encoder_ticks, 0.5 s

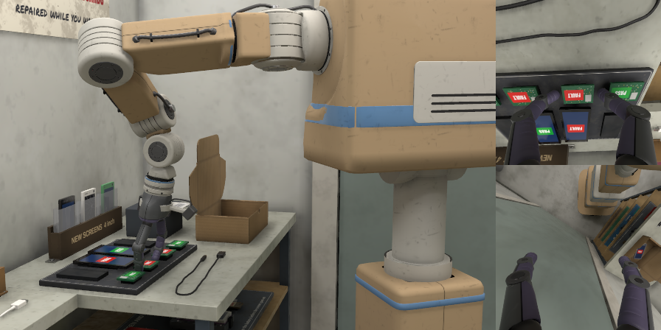R joints 160 17 -129 92 -84 64 54, 334 -236 476, 0 0 -100, 0 100 0, 126, tips 0 -74 146, 0 74 147. L joints 82 85 -121 121 -55 -30 88, 216 493 29, 9 15 -98, -85 53 0, 60, tips 0 38 146, 0 -38 146. Torso joints 612. Base. Camera -994 628 398, 95 -27 -14, -28 -96 0
3865,2237,576,3094,1095,2773,2665,126,0,-74,146,0,74,147,2982,3013,672,3426,1419,1705,3055,60,0,38,146,0,-38,146,612,0,0,2048

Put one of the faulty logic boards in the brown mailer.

3865,2237,576,3094,1095,2773,2665,126,0,-74,146,0,74,147,2982,3014,672,3426,1419,1705,3054,32,0,29,145,0,-26,145,612,0,0,2048
